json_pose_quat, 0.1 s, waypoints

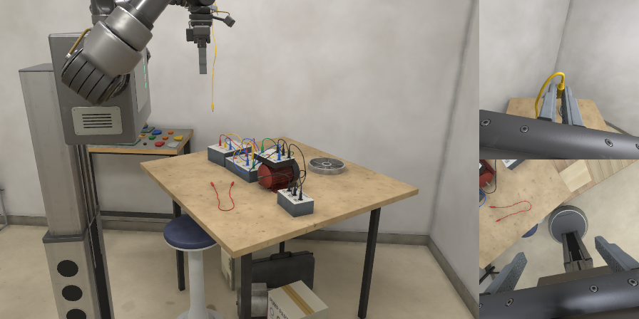R 312 54 583, 0 0 -100, 0 -100 0, 110. L 378 764 776, 94 21 -26, 22 -98 0, 10. Base. Camera 303 -1136 709, 10 94 -34, 99 -10 0
{"right": {"position": [0.312, 0.054, 0.583], "rotation": [0.000, -1.000, 0.000, 0.000], "gripper": 0.110}, "left": {"position": [0.378, 0.764, 0.776], "rotation": [0.068, -0.789, -0.089, -0.604], "gripper": 0.010}, "base": [0.000, 0.000, 0.000]}

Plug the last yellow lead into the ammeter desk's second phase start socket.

{"right": {"position": [0.312, 0.055, 0.583]}, "left": {"position": [0.377, 0.764, 0.776], "rotation": [0.065, -0.789, -0.092, -0.604], "gripper": 0.000}, "base": [0.000, 0.000, 0.001]}
